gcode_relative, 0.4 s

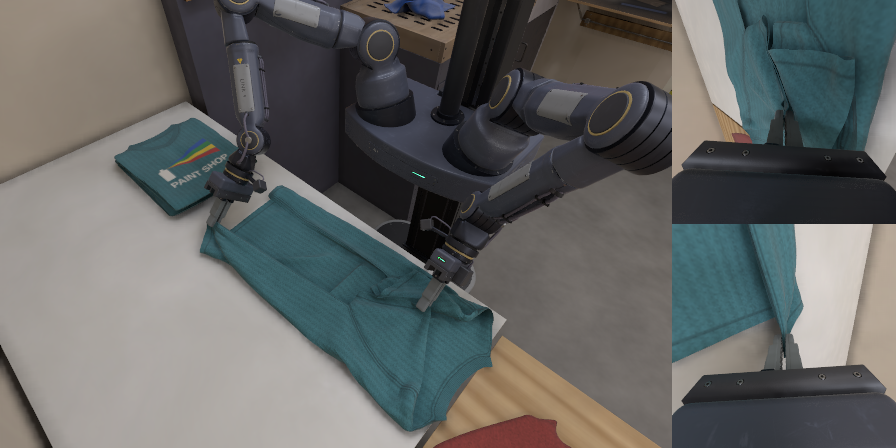R 585 -254 34, 71 0 -71, 71 0 71, 4. L 422 260 35, 71 0 -71, -70 14 -70, 3. Base. Camera 850 405 756, -48 -45 -75, -68 73 0

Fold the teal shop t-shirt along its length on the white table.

T1 G91 G1 X-17.9 Y-0.3 Z1.6 A0.0 B0.0 C0.0 S6.5
T2 G91 G1 X0.0 Y0.0 Z0.0 A0.0 B0.0 C0.0 S0.0
